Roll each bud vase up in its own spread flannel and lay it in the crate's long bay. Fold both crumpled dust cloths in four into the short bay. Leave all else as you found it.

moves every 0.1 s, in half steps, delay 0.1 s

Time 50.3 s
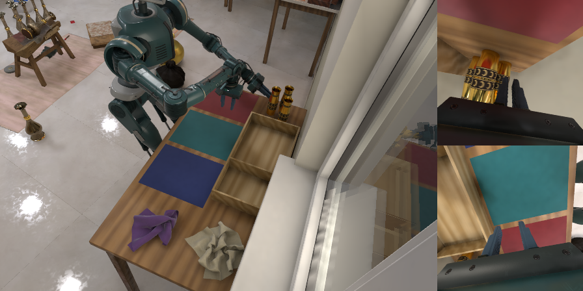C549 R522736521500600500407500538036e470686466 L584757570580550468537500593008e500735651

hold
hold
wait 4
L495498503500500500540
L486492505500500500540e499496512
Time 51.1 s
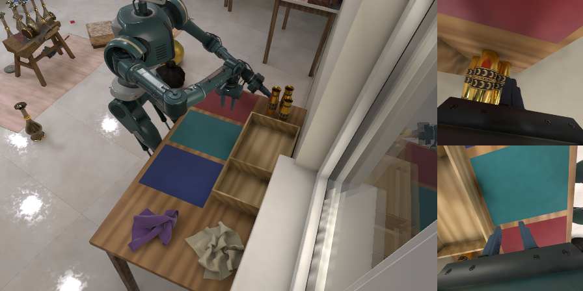C549 R522736521500600500407500538036e470686466 L583757570580550468537500593000e500735652

L477486510500498500540e497496520
L470480511500498500540
L468478502500498500540
L472478490500494500540
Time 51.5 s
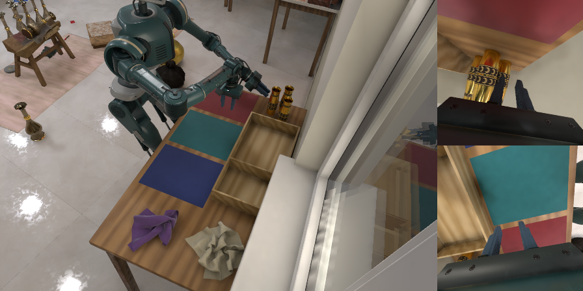C549 R522736521500600500407500538036e470687466 L578754572580550468537500593032e499734655

L478480475500490500537
L485484465500488500500
L487484455501486498500
L490486454501486498500
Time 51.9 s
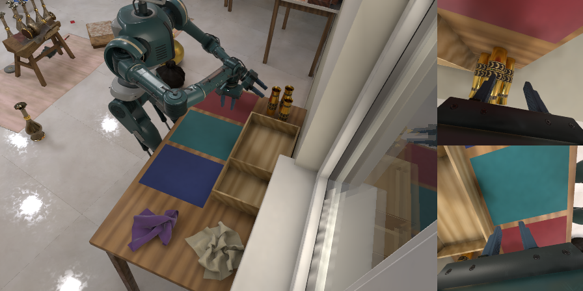C549 R522736521500600500407500538036e470687466 L574750566583550474530500595068e500737646

L493490457500488500500
L501496465500490500500
L513504475500492500500
L525514484
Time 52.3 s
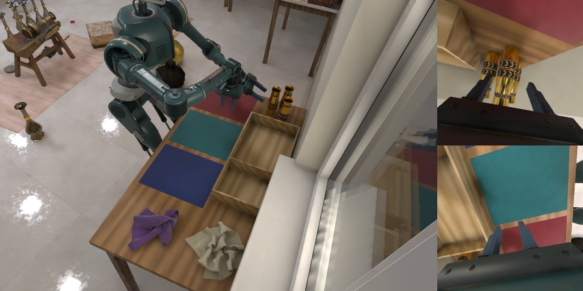C549 R522736521500600500407500538036e470687466 L573749558585550482521499598074e501739635

L530518488
L534520491e509490488
L536520491e509490488
L535522493e508492488
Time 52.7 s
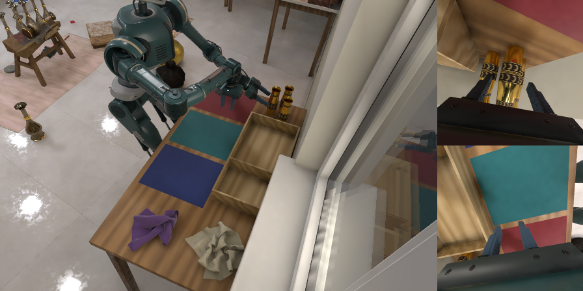C549 R522736521500600500407500538036e470686466 L580752556585550483520499598074e503737631

L533520492
L529518493
L522514496
L515508498
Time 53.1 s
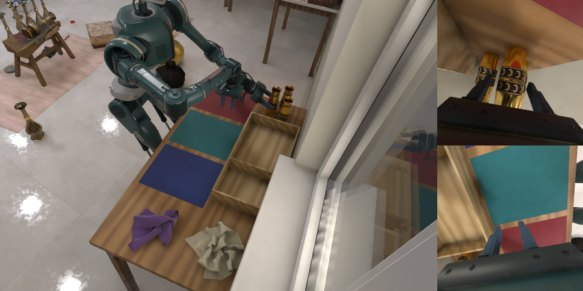C549 R522736521500600500407500538036e470686466 L587757554585550483520500598074e504736628

hold
hold
hold
L500500500500500500494
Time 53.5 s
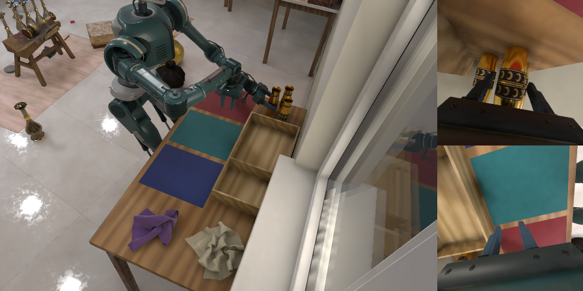C549 R522736521500600500407500538036e470686466 L588757554585550483520500598074e504736628

hold
hold
L500500500500500500494
hold
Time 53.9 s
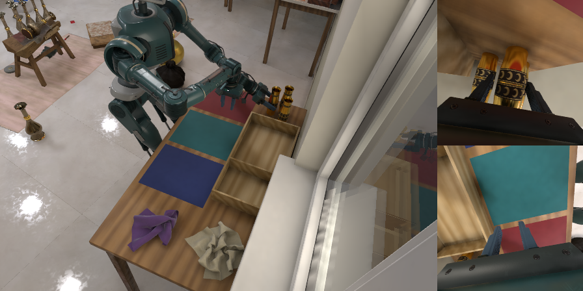C549 R522736521500600500407500538036e470686466 L588757554585550483520500598064e504736628

L500500500500500500494
hold
L500500500500500500494
hold
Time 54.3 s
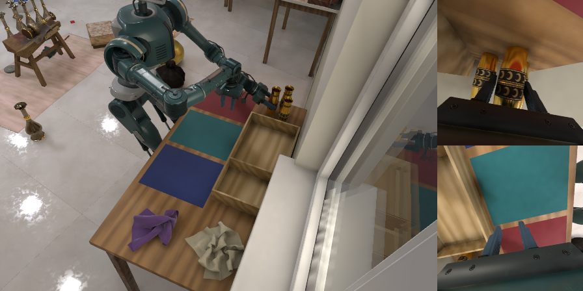C549 R522736521500600500407500538036e470686466 L588757554585550483520500598052e504736628

L500500500500500500494
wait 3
L500500500500500500494
hold
hold
L498496501
L493488502
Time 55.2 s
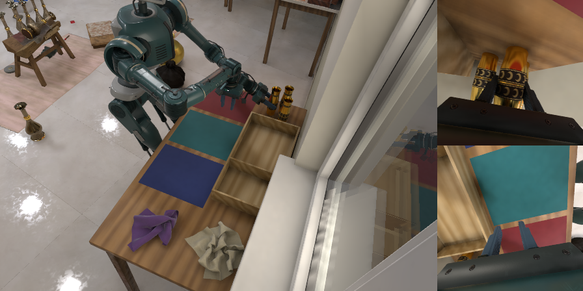C549 R522736521500600500407500538036e470686466 L588757554585550483520500598048e504736628

L483474508498498501500
L472466513497498503500
L455462519496494507500
L444464524494490513500e494504521
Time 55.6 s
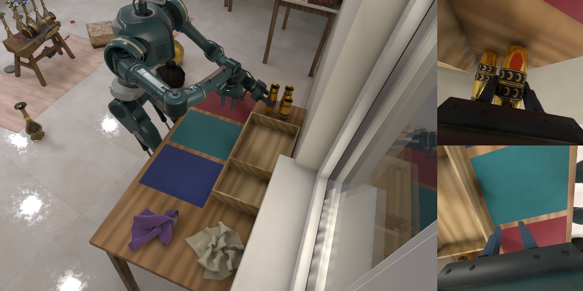C549 R522736521500600500407500538036e470686466 L583752556584551483519501598048e503737631

L434466528491488516500e492506521
L430470531488486520500e488510515
L434478528488484522500e486512505
L444486522490482522500e489510495
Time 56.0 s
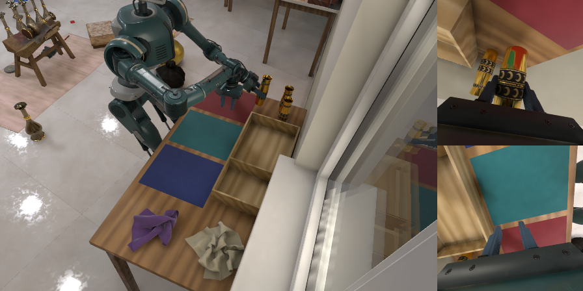C549 R522736521500600500407500538036e470686466 L569745562578561486510510599048e501738634

L457498515487480525500e492510485
L466504509486480527500
L471508507486480527500
L472508505486480527500
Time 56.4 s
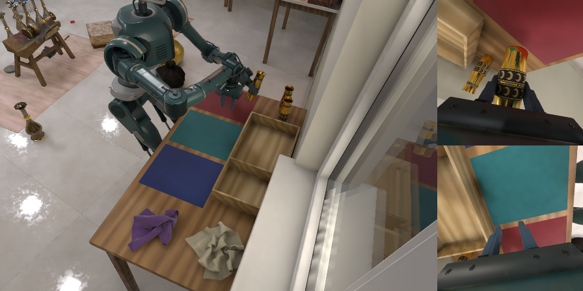C549 R522736521500600500407500538036e470686466 L560745565567573490493520598048e499741631

L472510505486480527500
L472510505484480527500
L472508505484480527500
L472508503486482527500
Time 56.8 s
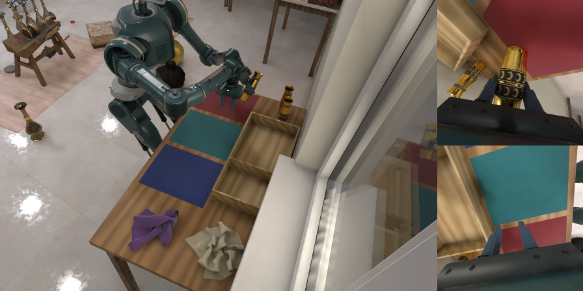C549 R522736521500600500407500538036e470686466 L554747566553584490474527592048e496743626

L472508503486482527500
L472508505486480527500
L472506505486480527500
L474506503487480525500e491506487
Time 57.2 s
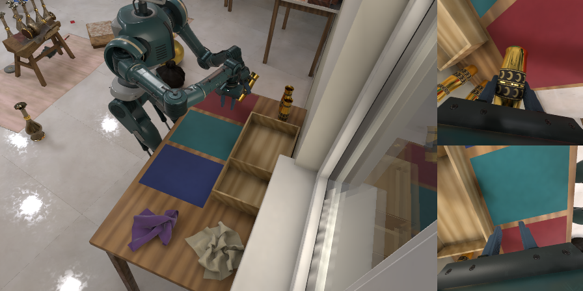C549 R522736521500600500407500538036e470686466 L548749566537592487455530584048e493745621

L472506503486480527500e503498505
L472506503486480527500e516492525
L472506503486480527500e516490531
L473506501484482527500e510494525
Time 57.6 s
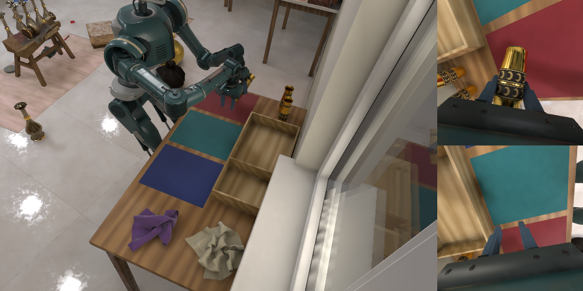C549 R522736521500600500407500538036e470686466 L542751567520596482437527573048e495744625

L473504501484482527500e503498519
L472504503486480527500e496504515
L473504501486480527500e491506510
L473506501486482527500e487510511
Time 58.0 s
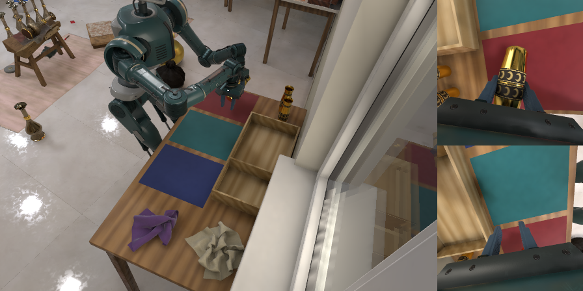C549 R522736521500600500407500538036e470686466 L536752567504596473423520560048e494744628

L475512501487482525500e485512517
L477518502487482525500e485512525
L479530502487484524500e481512532
L483542502488484522500e478512535
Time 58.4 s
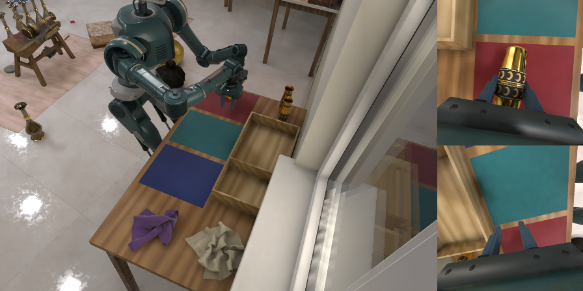C549 R522736521500600500407500538036e470687466 L531755567492593464414511549048e492746631

L487550501489486518500e479510538
L487548501491490516500e482506535
L491534502495492511500e486504521
L496522501496494505500e489504509
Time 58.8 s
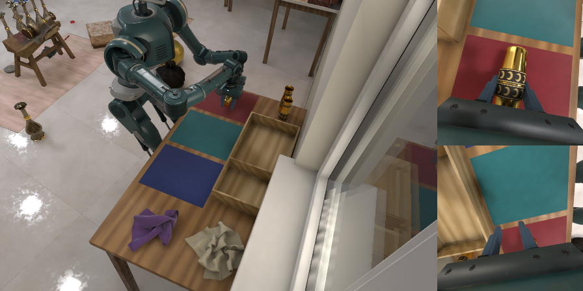C549 R522736521500600500407500538036e470686466 L528765568482587455408501539048e487748639

L498510499
hold
hold
hold
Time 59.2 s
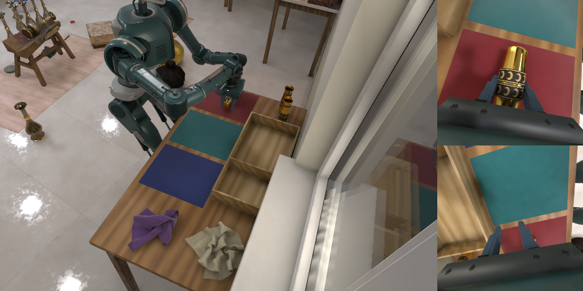C549 R522736521500600500407500538036e470686466 L528768568482587453407500537048e486749640

L500500500
L501504498
L501506498499500502500
L501506498
L502506499
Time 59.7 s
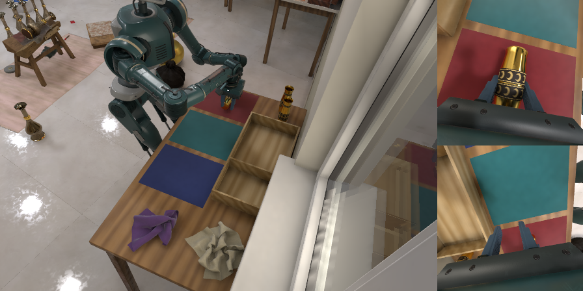C549 R522736521500600500407500538036e470686466 L528769567481586453407500537048e486749640

L501508498
L501508498
L501506498500502500500
L501506498
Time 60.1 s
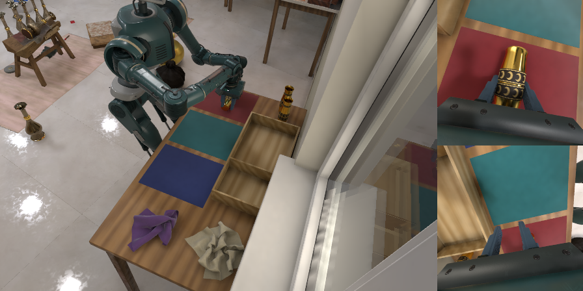C549 R522736521500600500407500538036e470686466 L528770567481586453407500537048e486749639

L499498502500500500500
L499498502
hold
hold
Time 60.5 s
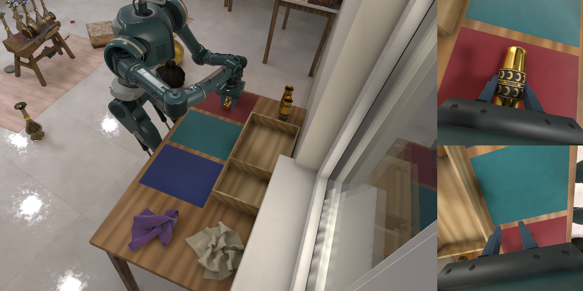C549 R522736521500600500407500538036e470686466 L528770567481586453407500537048e486749639

hold
hold
L500500500500500500518
hold
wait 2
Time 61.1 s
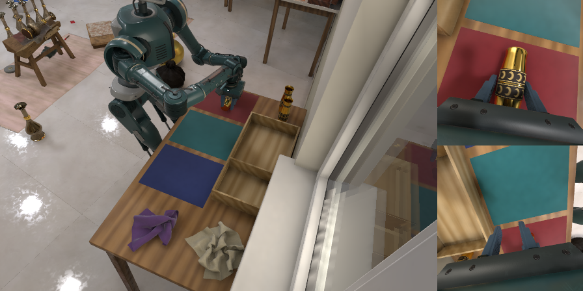C549 R522736521500600500407500538036e470686466 L528770567481586453407500537065e486749639

hold
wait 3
R503504503 L501492502502500499500
R508508508 L502484507504500499500
R516516517 L505470512507500498500e524484511
